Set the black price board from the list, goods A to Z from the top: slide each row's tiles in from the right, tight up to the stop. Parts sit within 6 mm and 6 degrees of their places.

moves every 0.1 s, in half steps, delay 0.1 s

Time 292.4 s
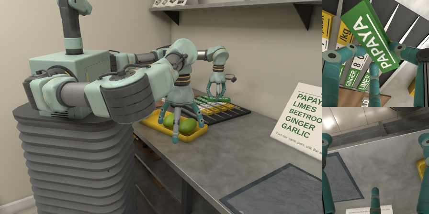C521 R512585424500600500519500598142t500418647i571541647m429541647e481537362 L572604557500600500494500400038t500533646i520486645m481486645e504548577

R497498499 L494500440500522500500
L492504398500540500500
L493506378500552500500
L493512365500564500500
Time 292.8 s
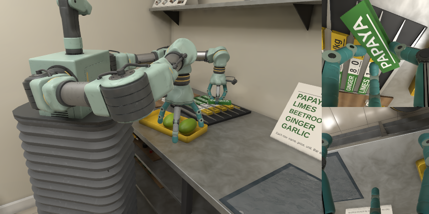C521 R512585424500600500519500598142t500418647i571541647m429541647e481537362 L571605544500600500475500403038t500533646i520486645m481486645e507549573

L492516368500574500500
L491524383499584498500
L491530405499590498500
L493530438500578500500
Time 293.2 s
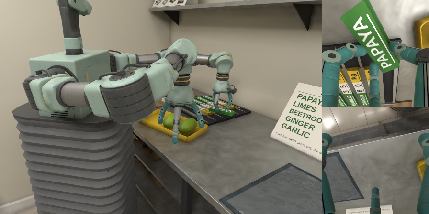C521 R512585424500600500519500598142t500418647i571541647m429541647e481537362 L571609523500600500432500426038t500533646i520486645m481486645e512550563

L496524467500560500500
L498512488498534501500
hold
Lm502507498
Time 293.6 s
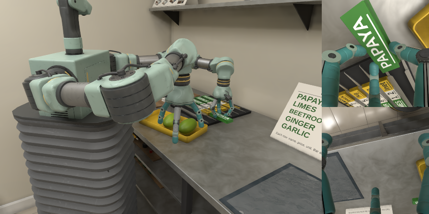C521 R512585424500600500519500598142t500418647i571541647m429541647e481537362 L570613518500600500415500448038t500533646i520486645m481486645e513551561

hold
hold
L494516502
L493534505501500497500
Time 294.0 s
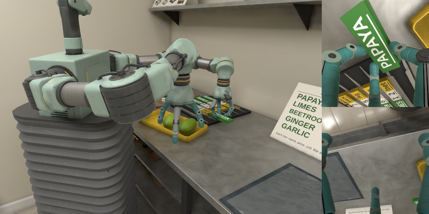C521 R512585424500600500519500598142t500418647i571541647m429541647e481537362 L570613518500600499415499448038t500534646i520486645m481487645e513551561

L491546505
L492542507
L490530508
L490518513e496522506
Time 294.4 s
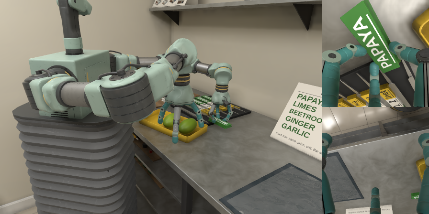C521 R512585424500600500519500598142t500418647i571541647m429541647e481537362 L569621520501600500415500448038t500534646i520486645m481487645e512555563

L483506522
L475502535
L467498547
L465498552
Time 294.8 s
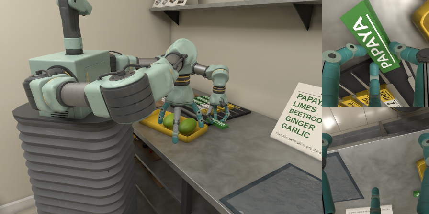C521 R512585424500600500519500598142t500418647i571541647m429541647e481537362 L567622524501600500415501448038t500534646i520486645m481487645e511557566

L467496547
L472496539501500502500
L481496522
L489498511
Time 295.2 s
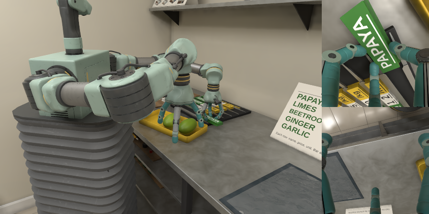C521 R512585424500600500519500598142t500418647i571541647m429541647e481537362 L561622533500600500415500448038t500533646i520486645m481486645e505557576

hold
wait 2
L497498497t500491498i496506498m502505499
L499498496503500501500t500497499i499502499m501502499
L499496496t500501500i501500500m499500500
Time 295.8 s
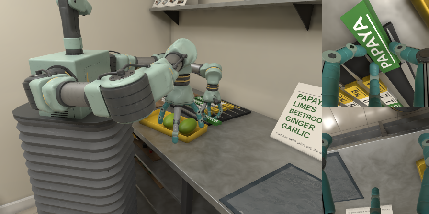C521 R512585424500600500519500598142t500418647i571541647m429541647e481537362 L561622533500600500415500448038t500534646i520486645m481486645e505556576

L502494493504500505500t500502500i502499500m498499500
L512490480508500516500t500503500i503499500m497499500
L526484466515500528500t500504500i504498500m495498500
L533482453520500535500t500507500i510496501m487495501
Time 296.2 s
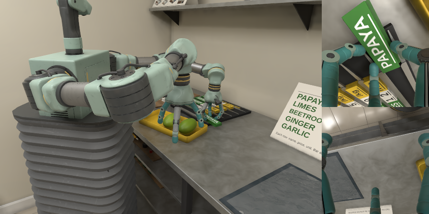C521 R512584424500600500519500598142t500418647i571541647m429541647e481537362 L562622532494600503415497448044t500537647i522485645m479485645e507556573

L534482448520500535500t500504500i510496501
L533484446516500526500t500499500i508497501
L532488445510500515500t500498500
L515492449t500498500m498500500
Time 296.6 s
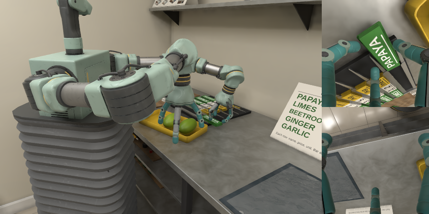C521 R512585424500600500519500598142t500418647i571541647m429541647e481537362 L569619523474596514416485447061t500540647i532481646m468480646e518552547

L488496458
L464498473i501500500
L452502487
L451502513
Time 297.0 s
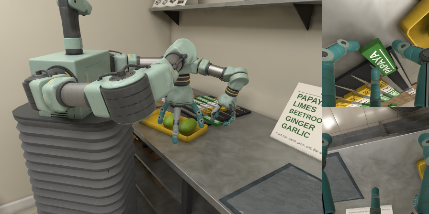C521 R512585424500600500519500598142t500418647i571541647m429541647e481537362 L566619516473595516417485447062t500539647i533481646m466481646e520551540

L451502539
L453500561
L451498573
L452498575
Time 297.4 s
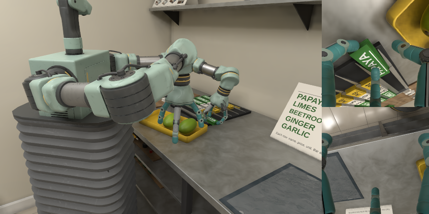C521 R512585424500600500519500598142t500418647i571541647m429541647e481537362 L558620524474595516417486447062t500539647i533481646m466481646e516551555

L452496575
L451498573e466506573
L451496573
L459498561
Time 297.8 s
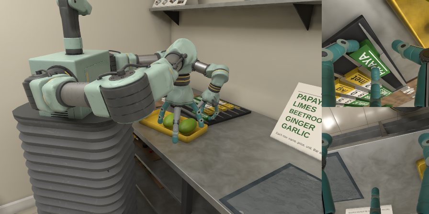C521 R512585424500600500519500598142t500418647i571541647m429541647e481537362 L550620537474595515417485447062t500539647i533480646m466481646e509551570

L472496543
L486494518
L497490499
L501472491499498496500
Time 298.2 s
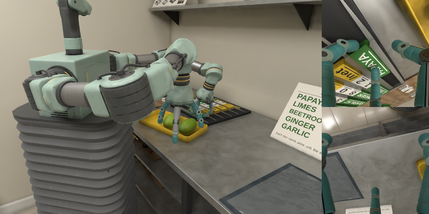C521 R512584424500600500519500598142t500418647i571541647m429541647e481537362 L547620543473595515417485447062t500539647i533480646m466481646e506551575

L500448494496498491500
L486418514493488483500
L470392538492474475500
L451388566493452471500
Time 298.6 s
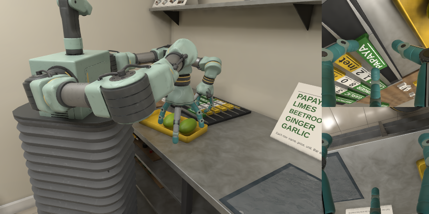C521 R512585424500600500519500598142t500418647i571541647m429541647e481537362 L546608544481598511419491442062t500539647i533480646m466481646e501545581

L435404592495436472500
L425434611498422477500
L420462621500414483500
L417484624501408487500
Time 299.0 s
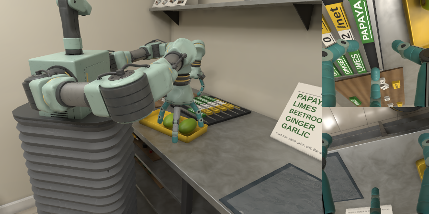C521 R512584424500600500519500598142t500418647i571541647m429541647e481537362 L534595562494600503450500413062t500539647i533480646m466481646e480544600

L416500625500408489500
L416510625501408491500
L416518625500408496500
L417524624501408497500
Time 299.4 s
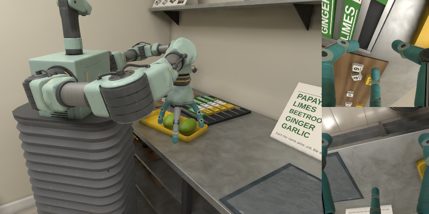C521 R512585424500600500519500598142t500418647i571541647m429541647e481537362 L520596584499600501505501400062t500539647i533480646m466481646e457549611

L419530622499410498500
L419536622501412497500
L418540620501412497500
L420544619502412499500
